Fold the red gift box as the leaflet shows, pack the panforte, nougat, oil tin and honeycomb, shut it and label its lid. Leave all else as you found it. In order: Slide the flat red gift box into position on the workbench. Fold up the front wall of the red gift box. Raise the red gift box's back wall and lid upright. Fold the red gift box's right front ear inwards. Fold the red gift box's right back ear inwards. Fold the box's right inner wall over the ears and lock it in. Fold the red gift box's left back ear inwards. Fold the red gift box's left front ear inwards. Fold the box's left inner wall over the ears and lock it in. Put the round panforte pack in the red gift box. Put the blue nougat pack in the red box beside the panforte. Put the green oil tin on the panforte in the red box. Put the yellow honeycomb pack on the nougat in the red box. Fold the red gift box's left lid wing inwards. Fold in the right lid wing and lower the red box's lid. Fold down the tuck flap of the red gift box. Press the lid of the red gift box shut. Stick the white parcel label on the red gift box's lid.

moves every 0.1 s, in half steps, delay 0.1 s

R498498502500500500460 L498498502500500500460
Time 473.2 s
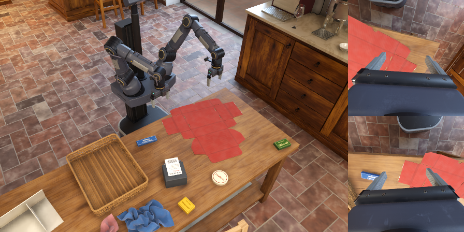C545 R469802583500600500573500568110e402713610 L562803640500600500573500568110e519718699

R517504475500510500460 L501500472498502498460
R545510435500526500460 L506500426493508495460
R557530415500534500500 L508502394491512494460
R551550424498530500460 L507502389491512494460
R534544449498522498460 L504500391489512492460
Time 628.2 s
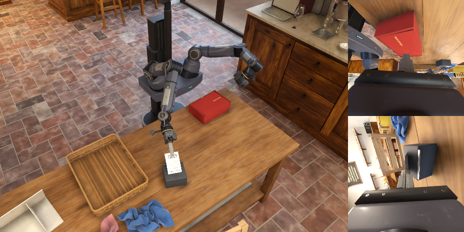C545 R489808482520542412490591541000e489742601 L585798612435574484525500403000e613772697

R521444551502496500500
R535466576506492503500
R547484596507488503500
R553496608509488504500
R556500614509488504500
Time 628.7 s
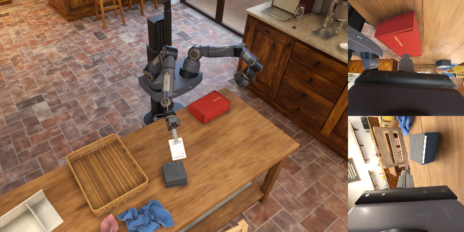C545 R495795495523545414487589543000e484726615 L585799612435574484524500403000e613772697

R556500614509488504500
R556500614509488504500
R554500612509488504500
R554500614509488504500
R552500612507488505500
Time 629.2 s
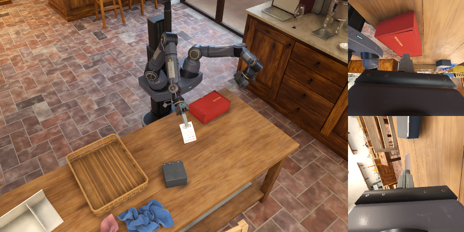C545 R512794528532554422478584549000e483715636 L585799612435574484524500403000e613772697

R556500614507488503500
R556500614509488504500
R552498612509488504500
R554498614509488504500
R554500614509488504500
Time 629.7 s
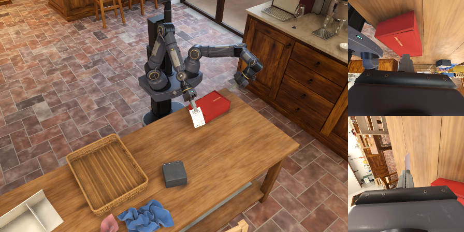C545 R527794559538561430469579552000e477710655 L585799612435574484524500403000e613772697

R554500612509488504500
R554498614509488504500e465494526
R552498612507488503500e470496519
R552498612507488503500e479496516
R547498605509490504500e488498512
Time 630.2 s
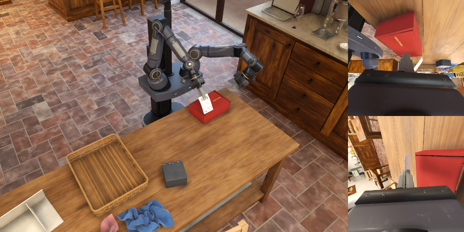C545 R542794590543567440460574554000e468708666 L585799612435574484524500403000e613772697

R530498567506492503500e493500505
R510500524e498500500
Re501500496
hold
hold
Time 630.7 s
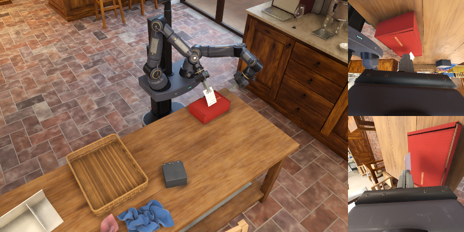C545 R549794604544570444456571555000e467708668 L585799612435574483525500403000e613772697

hold
hold
R496498499
R494498499
hold
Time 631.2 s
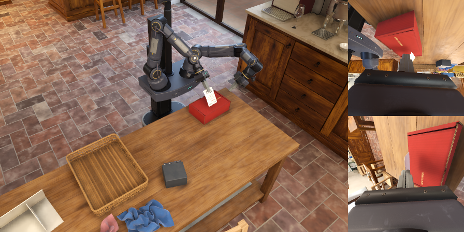C545 R549794604544570445456571555000e466708668 L585799612435574483525500403000e613772697

hold
hold
hold
Re494498478
Re489496463
Re487496459
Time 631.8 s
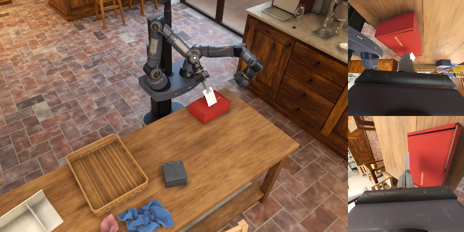C545 R549794604544571445456571555000e465708666 L585799612435574483525500403000e613772697

Re487498459
Re488498457
Re489500459
Re491502462
Re489502459
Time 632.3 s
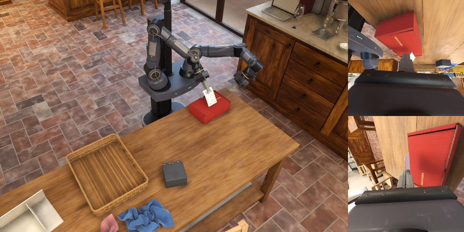C545 R549794604544570444456571555000e462707655 L585799612435574483525500403000e613772697

R500512500
R507536497e535506496
R506548501 L481506490
R497546506 L451518468e495516471
R487538514 L427526454
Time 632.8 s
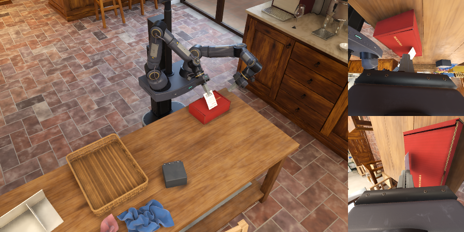C545 R550802604544571445456571555000e466708651 L582800610435574483525500403000e613773697

R482536519 L420528450
R482536521 L425532455500498500500
R485538517 L434534463
R487540514 L442538473
R490542508 L448542482e494526477
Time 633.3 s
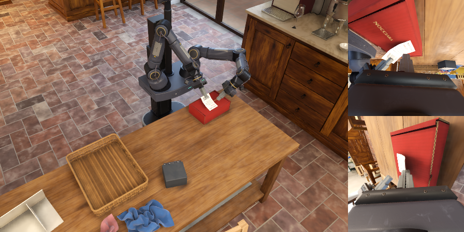C545 R546812608544570444456571555000e473709657 L563809598435574483525500403000e610776686

R495532507 L461542491
R497516504e518506503 L480536496
Re505502505 L496530501
L500528500
R498498500502500500514 L500520500
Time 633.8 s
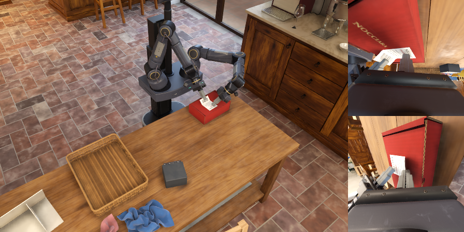C545 R545818609544570445456571555000e480711658 L557819596435574483525500403000e610782683

L498514500
hold
hold
hold
hold
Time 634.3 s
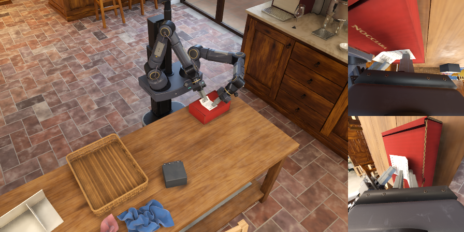C545 R545818609544571445456570555014e480711658 L557819596434573483525500403000e610783683

R490496508
R479492523
R471484535 L498506500
R469476537 L498492500
R465460532498500500500 L487484516
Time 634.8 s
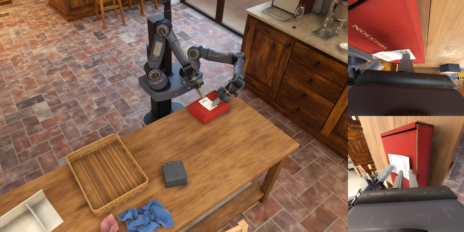C545 R541816615544571445456570555014e475709659 L557819596435574483525500403000e610783683

R459442523 L463484544
R451446503502500500536 L460500549
R442468473504500503500 L478522528e509512518
R438488450505502505500 L495528507e504520503
R441496444 L498514500e500512498
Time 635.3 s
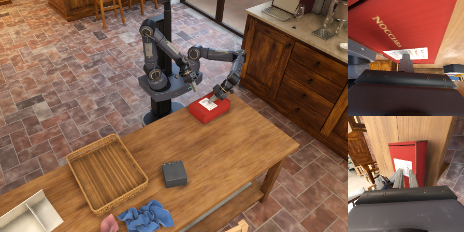C545 R528805614544572446455569556014e450707652 L551820604435574483525500403000e612781688

R439498444504500503500 L498506500
R439496446504500503500 L498490500
R437494445503500505500 L487482516
R437494445503500505500 L463484544
R453496459 L462502548
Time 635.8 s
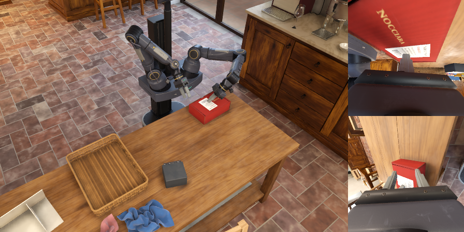C545 R514804600541575449453566559050e429711642 L550818605435574483525500403000e612780689

R477496481 L481524527
R496498497 L497528507e505522505
hold
L502498502
R500500502502500500500 L502472502
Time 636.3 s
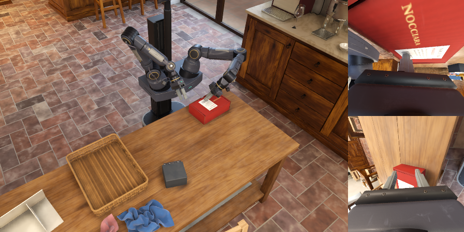C545 R508804595540576449452565559050e423713641 L545820611435574482525499403000e614781693

R500498502 L513448508500500498540
L535444521500500500540
L555452531500500500540
L566460537500500500540e510492547
L568464539500500500534e509496549
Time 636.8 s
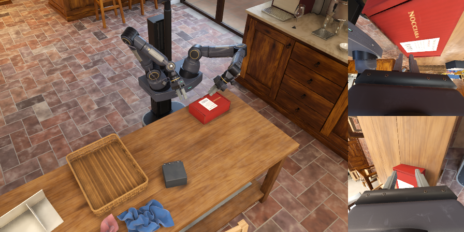C545 R508804595540577450452564560050e422714641 L554808616435574483526500403023e614775699

L571464542e507494550
L571466542e504488545
L570466542e502490541
L555472533
L525486517
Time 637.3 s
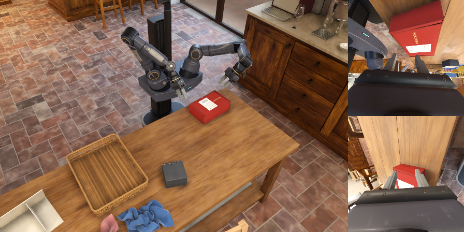C545 R508804595540577450452564560050e422714641 L571800626435574483526500403050e616773712

hold
hold
hold
hold
hold
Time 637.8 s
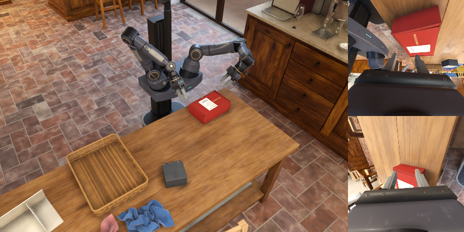C545 R508804595540577450452564560050e422713641 L575798628435574483526500403050e616772714

hold
hold
R500498502
hold
hold
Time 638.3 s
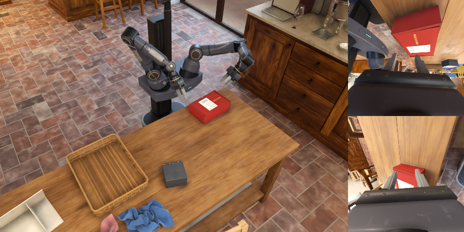C545 R508804595540577450452564560050e423713641 L575798628435574483526500403050e616772714

hold
hold
hold
hold
hold
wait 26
done
